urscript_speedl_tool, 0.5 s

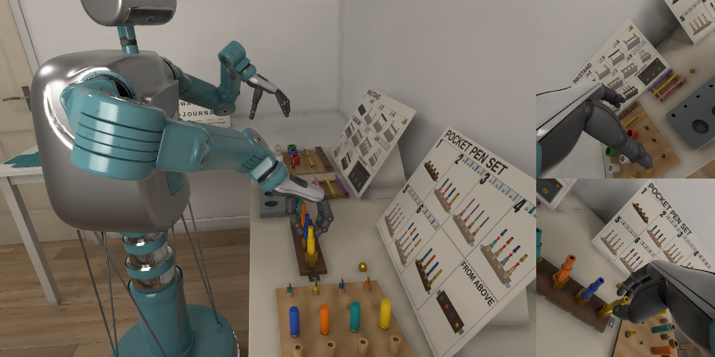R 62 399 634, 6 100 -1, 100 -6 -3, 18, tips 15 30 125, 24 62 126, 6 64 125. L -14 267 1147, 0 100 0, -100 0 -3, 96, tips 15 12 123, 21 -106 124, 4 -106 125. Base. Camera 492, -3 40 92, 100 7 0

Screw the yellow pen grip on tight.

speedl(in_tool([-0.004, 0.000, -0.002, 0.01, 0.09, -1.25]), a=5) # right
rq_move(255) # right
set_thumb([0.000, 0.010, 0.000]) # right
set_index([0.000, -0.015, -0.002]) # right
set_middle([0.000, -0.013, 0.000]) # right
speedl(in_tool([0.000, 0.000, 0.000, 0.00, 0.00, 0.00]), a=5) # left
rq_move(0) # left
set_thumb([0.000, 0.000, 0.000]) # left
set_index([0.000, 0.000, 0.000]) # left
set_middle([0.000, 0.000, 0.000]) # left
set_base([0.000, 0.000, 0.000])
